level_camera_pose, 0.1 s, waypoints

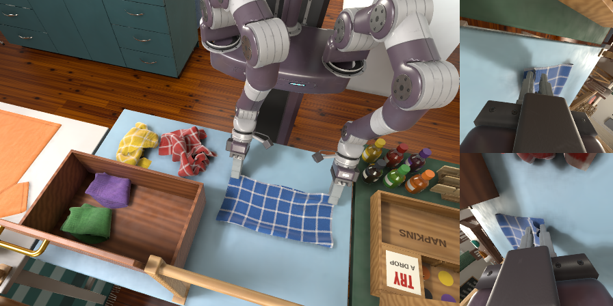R 33 827 458, -13 83 -55, 23 56 79, 16. L 341 825 367, -14 82 -55, -22 -57 -79, 16. Base. Camera 1657, 1 84 55, 100 -1 0
R508707365487583445523556579016 L585706342486582445478443421016 B500500500

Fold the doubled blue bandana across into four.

R509703368488583446524555580016 L586703345487583446478444420016
